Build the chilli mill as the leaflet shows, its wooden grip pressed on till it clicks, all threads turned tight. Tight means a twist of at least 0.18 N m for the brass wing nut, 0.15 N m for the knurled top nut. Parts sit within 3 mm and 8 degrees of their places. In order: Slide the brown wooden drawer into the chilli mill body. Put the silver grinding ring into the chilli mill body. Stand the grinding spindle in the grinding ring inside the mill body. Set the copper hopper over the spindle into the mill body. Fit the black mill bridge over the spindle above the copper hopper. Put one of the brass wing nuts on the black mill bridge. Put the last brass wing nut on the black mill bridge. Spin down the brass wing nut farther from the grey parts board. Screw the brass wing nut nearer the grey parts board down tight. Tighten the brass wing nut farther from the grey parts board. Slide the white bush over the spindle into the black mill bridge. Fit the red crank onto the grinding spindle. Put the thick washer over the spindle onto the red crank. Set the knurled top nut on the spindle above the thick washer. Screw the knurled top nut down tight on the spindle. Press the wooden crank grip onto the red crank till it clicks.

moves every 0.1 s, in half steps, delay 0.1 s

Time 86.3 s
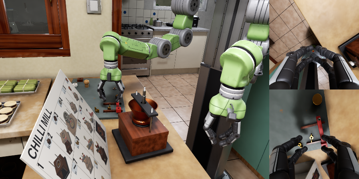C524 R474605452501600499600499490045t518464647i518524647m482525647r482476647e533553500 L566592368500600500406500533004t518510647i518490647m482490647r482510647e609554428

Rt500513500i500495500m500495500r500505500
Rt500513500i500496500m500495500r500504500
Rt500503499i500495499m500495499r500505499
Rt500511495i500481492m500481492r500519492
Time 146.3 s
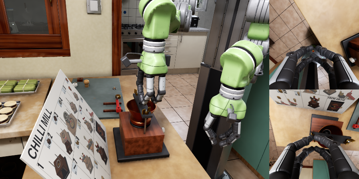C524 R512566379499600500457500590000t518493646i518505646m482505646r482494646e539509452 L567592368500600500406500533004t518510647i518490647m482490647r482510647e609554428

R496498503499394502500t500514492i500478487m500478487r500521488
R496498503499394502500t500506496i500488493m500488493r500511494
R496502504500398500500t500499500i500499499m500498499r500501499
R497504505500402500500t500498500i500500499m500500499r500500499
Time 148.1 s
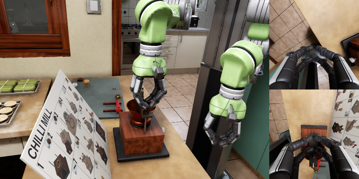C524 R510569379500600499403500475000t518490644i518505644m482506644r482492644e538503452 L566592368500600500406500534004t518510647i518490647m482490647r482510647e609554428

Rt500519489i500474482m500474482r500525483
Rt500511494i500483490m500483491r500516491
Rt500504498i500492497m500493497r500507497
Rt500497501i500502502m500503502r500497502
Rt500496501i500503502m500504502r500496502
Ri500503501
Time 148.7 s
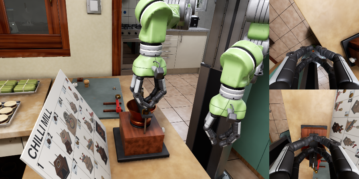C524 R510569379500600499403500475000t518491644i518505645m482506644r482492643e538503452 L566592368500600500406500534004t518510647i518490647m482490647r482510647e609554428

R503500504t500507497i500491495m500491495r500509496
R502508501t500518491i500476485m500475485r500524486e499514493
R504518497t500523487i500470479m500470479r500530480e499524493 Le497500496
R503522499t500514492i500480487m500479488r500520488e499528493 Le499498497
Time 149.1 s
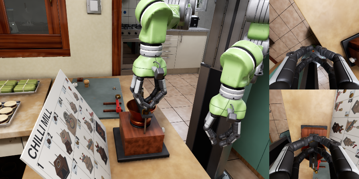C524 R511570378500600499403500476000t518493643i518503643m482504643r482494642e538506451 L567592368500600500406500534004t518510647i518490647m482490647r482510647e609554428

R501516503500508500500t500507497i500489494m500489495r500511495
R502510505502532501500t500499500i500499500m500499500r500501500
R502502505502554501500t500496501i500503502m500503502r500496502
R502498505500566500500m500503501
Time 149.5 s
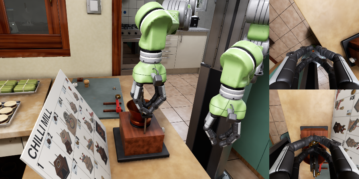C524 R511574378500600500401500490000t518491644i518504644m482506644r482493643e538509451 L566592368500600500406500533004t518510647i518490647m482490647r482510647e609554428

R502498505500566500500t500499500i500501500m500501500r500499500
R500498504500568500500t500510495i500488493m500486492r500512493
R502498505500568500500t500519489i500477484m500473483r500524484
R502498505498568499500t500519489i500476483m500474482r500526483
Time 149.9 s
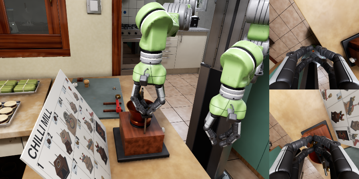C524 R511574378500600500407500536000t518492643i518503643m482505643r482493643e538512450 L567592368500600500406500533004t518510647i518490647m482490647r482510647e609554428

R502498505498568499500t500510495i500485491m500484491r500517491
R502498505500568500500t500503498i500495497m500494497r500507497
R502498505500564500500t500496502i500505503m500503502r500497502
R502498505500548500500i500506503m500504502r500496502
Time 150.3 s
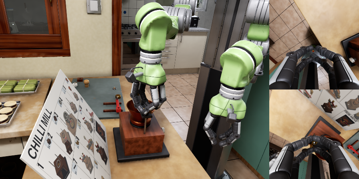C524 R511574378500600500433500575000t518491643i518503643m482505643r482494643e538515451 L566592368500600500406500534004t518510647i518490647m482490647r482510647e609554428

R501498507500532500500
R501498507500526500500t500505497i500497498m500493496r500504497
R501498507500524500500t500514492i500486491m500479488r500518490
R502498505500524500500t500519488i500479484m500472482r500525483
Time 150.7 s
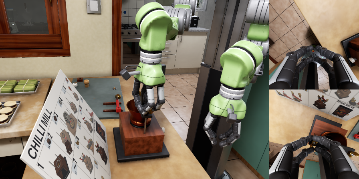C524 R511574378500600500450500587000t518489644i518502643m482507644r482493643e538515451 L566592368500600500406500533004t518510647i518490647m482490647r482510647e609554428

R502498505500524500500t500511494i500488492m500483490r500516491
R502498505500524500500t500504498i500497499m500493497r500506497
R501500507498524499500t500498502i500508505m500503502r500496503
R499502506498526499500t500498502m500503502r500495503
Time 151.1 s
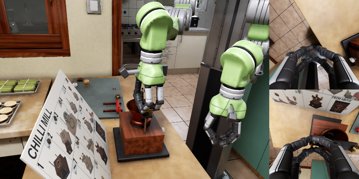C524 R511573378500600500466500594000t518489643i518501641m482506643r482495642e538516451 L567592368500600500406500533004t518510647i518490647m482490647r482510647e609554428

R499504506500526500500t500499501
R497504505500524500500r500494502
R497506505500520500500
R497506505500514500500
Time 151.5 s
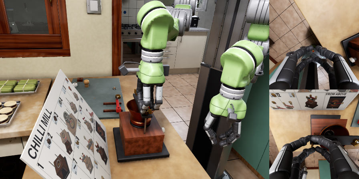C524 R511573378500600499480501598000t518486645i518499641m482510645r482497642e538517451 L567592368500600500406500533004t518510647i518490647m482490647r482510647e609554428

Rm500498499
R497506505501502498500t500502499
hold
Rr500493504
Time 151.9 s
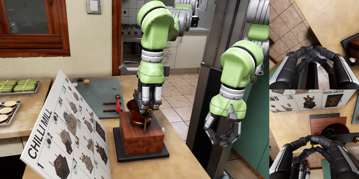C524 R511573378500600499485501599000t518486645i518499641m482510645r482497641e538517450 L567592368500600500406500533004t518510647i518490647m482490647r482510647e609554428

hold
hold
Rm500497499
hold
hold
hold
Rr500493503
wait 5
Ri500509504r500494503
Rm500496499
Rt500503499
hold
R496508507500504500500
R494510508500526500500t500502500i500508505
R492514507503550499500
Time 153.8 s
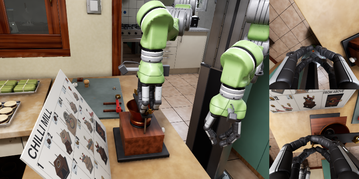C524 R511573378500600499488501599000t518487645i518499641m482510646r482498641e538517451 L567592368500600500406500533004t518510647i518490647m482490647r482510647e609554428

R492514507503564499500r500493504
R492514507501568498500i500511506
R492514507500568500500i500513506
R491516509501564498500m500495498
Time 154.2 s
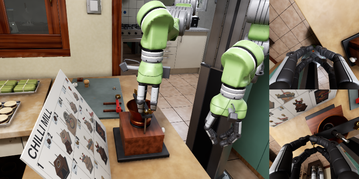C524 R511572377500600499525501597000t518484646i518495639m482512646r482501640e537517450 L567592368500600500406500533004t518510647i518490647m482490647r482510647e609554428

R494516513501542498500
hold
Rm500494498r500499500
R495514515503502499500m500493498r500501500
